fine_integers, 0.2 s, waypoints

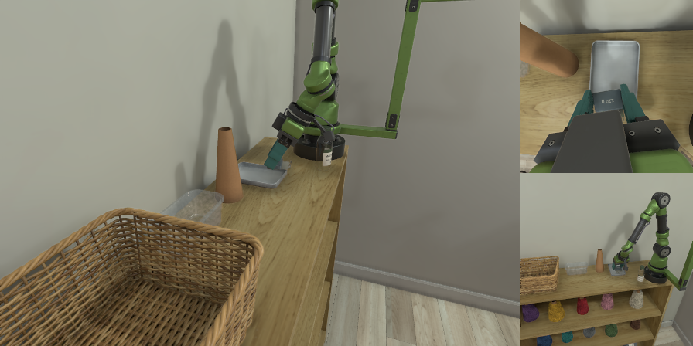R 268 -75 67, 9 -48 -87, -98 -18 0, 51. Camera 947 148 357, -85 -32 -42, -35 94 -1
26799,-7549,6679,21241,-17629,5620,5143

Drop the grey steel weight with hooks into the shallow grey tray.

25882,-12449,5472,19918,-18678,5356,4164
